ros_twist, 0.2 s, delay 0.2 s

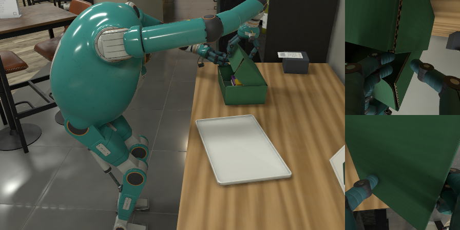R 577 39 938, -18 19 -96, -98 -4 18, 78, tips 0 -46 145, 12 51 147, -12 48 147. L 531 106 888, 84 -49 -24, 48 87 -11, 24, tips 0 20 146, 12 -19 147, -12 -22 146. Base. Camera 250 -1407 1487, 1 86 -50, 100 -3 -3

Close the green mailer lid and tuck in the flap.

right_twist: {linear: {x: -0.021, y: -0.001, z: -0.036}, angular: {x: -0.01, y: -0.45, z: 0.01}}
right_gripper: {position: 0.063}
right_thumb: {thumb_x: 0.000, thumb_y: 0.014, thumb_z: 0.000}
right_index: {index_x: 0.000, index_y: -0.010, index_z: 0.005}
right_middle: {middle_x: 0.000, middle_y: -0.010, middle_z: 0.000}
left_twist: {linear: {x: -0.019, y: 0.125, z: 0.033}, angular: {x: -0.05, y: 0.00, z: -0.15}}
left_gripper: {position: 0.026}
left_thumb: {thumb_x: 0.000, thumb_y: 0.000, thumb_z: 0.000}
left_index: {index_x: 0.000, index_y: -0.005, index_z: 0.000}
left_middle: {middle_x: 0.000, middle_y: 0.000, middle_z: 0.000}
cmd_vel: {linear: {x: 0.000, y: 0.000}, angular: {z: 0.00}}
